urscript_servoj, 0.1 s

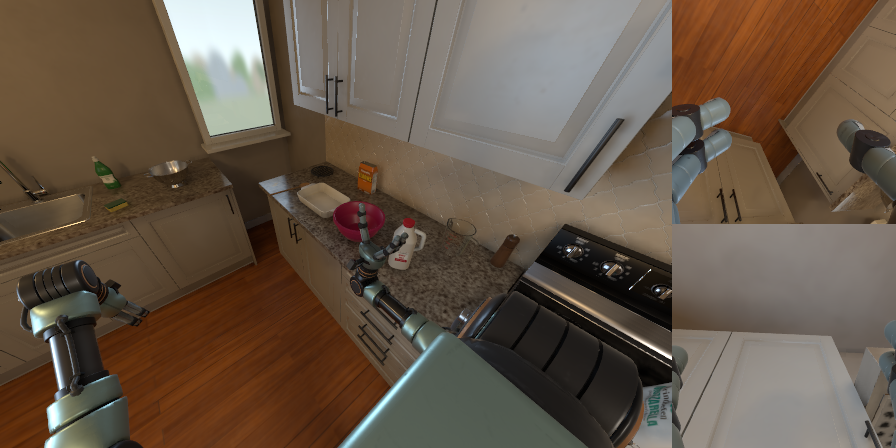R joints -1 24 83 30 99 -2, 401 -418 441, -2 -10 99, -99 11 -1, 126, tips 0 -75 146, 12 74 147, -12 74 147. L joints 41 -9 77 -12 -90 -145, 704 183 265, 46 5 -89, 73 54 41, 71, tips 0 45 146, 12 -43 147, -12 -44 147. Torso joints 930. Camera 122 -54 798, 61 -48 -63, -62 -78 0
servoj([-0.0183, 0.4119, 1.4400, 0.5176, 1.7216, -0.0405]) # right
rq_move(0) # right
set_thumb([0.000, -0.075, 0.146]) # right
set_index([0.012, 0.074, 0.147]) # right
set_middle([-0.012, 0.074, 0.147]) # right
servoj([0.7141, -0.1590, 1.3357, -0.2086, -1.5725, -2.5273]) # left
rq_move(111) # left
set_thumb([0.000, 0.045, 0.146]) # left
set_index([0.012, -0.043, 0.147]) # left
set_middle([-0.012, -0.044, 0.147]) # left
set_torso([0.930])

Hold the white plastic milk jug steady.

servoj([-0.0646, 0.3091, 1.4678, 0.6887, 1.6531, 0.0001]) # right
servoj([0.8884, -0.2291, 1.1149, -0.1854, -1.7807, -2.5070]) # left
rq_move(109) # left
set_thumb([0.000, 0.046, 0.145]) # left
set_index([0.012, -0.044, 0.147]) # left
set_middle([-0.012, -0.043, 0.147]) # left
